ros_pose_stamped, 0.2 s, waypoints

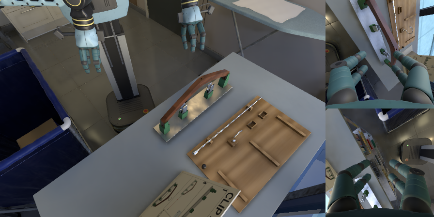R 474 -51 267, 14 -18 -97, -99 5 -15, 41, tips 19 -29 131, 19 29 131, -19 29 131, -19 -29 131. L 491 334 261, 48 0 -88, 88 -1 48, 57, tips 19 37 131, 19 -37 131, -19 -37 131, -19 37 131. Base. Camera 1013 64 682, -55 14 -83, 30 95 -4
right_pose: {position: {x: 0.4737, y: -0.0508, z: 0.2669}, orientation: {x: 0.680, y: -0.724, z: 0.112, w: 0.012}}
right_gripper: {position: 0.0411}
right_thumb: {thumb_x: 0.0186, thumb_y: -0.0286, thumb_z: 0.1313}
right_index: {index_x: 0.0186, index_y: 0.0287, index_z: 0.1312}
right_middle: {middle_x: -0.0186, middle_y: 0.0288, middle_z: 0.1312}
right_ring: {ring_x: -0.0186, ring_y: -0.0288, ring_z: 0.1312}
left_pose: {position: {x: 0.4911, y: 0.3344, z: 0.2607}, orientation: {x: 0.688, y: 0.683, z: 0.174, w: 0.174}}
left_gripper: {position: 0.0572}
left_thumb: {thumb_x: 0.0188, thumb_y: 0.0368, thumb_z: 0.1312}
left_index: {index_x: 0.0186, index_y: -0.0366, index_z: 0.1306}
left_middle: {middle_x: -0.0186, middle_y: -0.0368, middle_z: 0.1305}
left_ring: {ring_x: -0.0186, ring_y: 0.0367, ring_z: 0.1313}
base: {forward: 0.0000, left: 0.0000, turn_left: 0.000}

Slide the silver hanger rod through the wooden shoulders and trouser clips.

right_pose: {position: {x: 0.4773, y: -0.0506, z: 0.2652}, orientation: {x: 0.680, y: -0.724, z: 0.111, w: 0.014}}
right_gripper: {position: 0.0418}
right_thumb: {thumb_x: 0.0186, thumb_y: -0.0288, thumb_z: 0.1313}
right_index: {index_x: 0.0186, index_y: 0.0294, index_z: 0.1315}
right_middle: {middle_x: -0.0186, middle_y: 0.0294, middle_z: 0.1315}
right_ring: {ring_x: -0.0186, ring_y: -0.0295, ring_z: 0.1315}
left_pose: {position: {x: 0.4946, y: 0.3345, z: 0.2590}, orientation: {x: 0.688, y: 0.683, z: 0.172, w: 0.173}}
left_gripper: {position: 0.0575}
left_index: {index_x: 0.0186, index_y: -0.0370, index_z: 0.1306}
left_middle: {middle_x: -0.0186, middle_y: -0.0368, middle_z: 0.1306}
left_ring: {ring_x: -0.0186, ring_y: 0.0371, ring_z: 0.1309}
base: {forward: 0.0283, left: -0.0010, turn_left: 0.038}
